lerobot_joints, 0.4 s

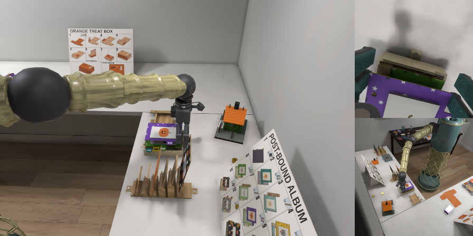R joints 90 24 54 43 118 67 54, 998 -340 929, -1 0 -100, -67 -75 0, 109. Torso joints 815. Base. Camera 526 -903 1603, 48 61 -63, 78 -62 -1
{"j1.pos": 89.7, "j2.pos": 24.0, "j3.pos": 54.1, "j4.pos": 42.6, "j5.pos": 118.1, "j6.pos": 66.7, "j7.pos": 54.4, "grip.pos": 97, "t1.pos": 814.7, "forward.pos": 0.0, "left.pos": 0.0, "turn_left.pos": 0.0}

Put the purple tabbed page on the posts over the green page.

{"j1.pos": 89.3, "j2.pos": 23.7, "j3.pos": 53.8, "j4.pos": 42.4, "j5.pos": 117.6, "j6.pos": 66.2, "j7.pos": 54.7, "grip.pos": 89, "t1.pos": 814.7, "forward.pos": 0.0, "left.pos": 0.0, "turn_left.pos": 0.0}
